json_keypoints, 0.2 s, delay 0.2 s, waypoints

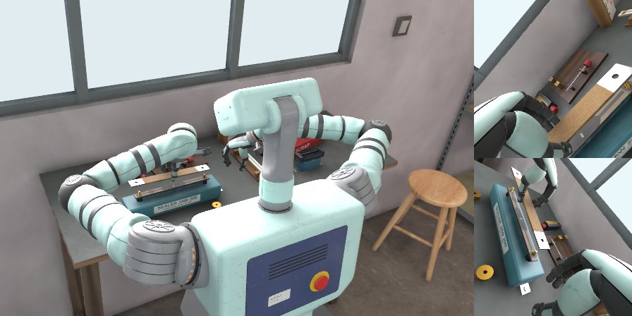R 488 -182 972, 0 0 -100, 84 54 0, 32, tips 13 17 105, 17 62 105, 4 63 105. L 525 15 967, 0 1 -100, -100 -1 0, 24, tips 13 -21 104, 18 -57 106, 3 -57 105. Base. Camera -503 450 1787, 70 -45 -56, -49 -87 9
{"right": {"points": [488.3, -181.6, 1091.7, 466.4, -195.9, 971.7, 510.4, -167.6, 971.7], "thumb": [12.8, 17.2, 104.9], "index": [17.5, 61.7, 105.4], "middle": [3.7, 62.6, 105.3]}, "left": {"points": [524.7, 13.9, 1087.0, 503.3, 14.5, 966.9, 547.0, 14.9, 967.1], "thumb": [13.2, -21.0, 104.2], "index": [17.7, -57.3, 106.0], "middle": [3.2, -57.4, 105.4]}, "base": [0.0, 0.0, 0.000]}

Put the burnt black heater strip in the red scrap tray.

{"right": {"points": [497.3, -150.6, 1091.1, 476.2, -160.7, 971.1, 517.9, -140.5, 971.1], "thumb": [12.7, 22.5, 103.9], "index": [17.5, 57.8, 104.9], "middle": [3.7, 60.0, 104.8]}, "left": {"points": [513.4, 57.8, 1102.2, 499.2, 58.2, 982.2, 527.9, 58.8, 982.2], "thumb": [14.6, -32.4, 101.4], "index": [17.5, -50.6, 104.5], "middle": [3.4, -53.3, 104.1]}, "base": [-0.1, -0.2, -0.001]}
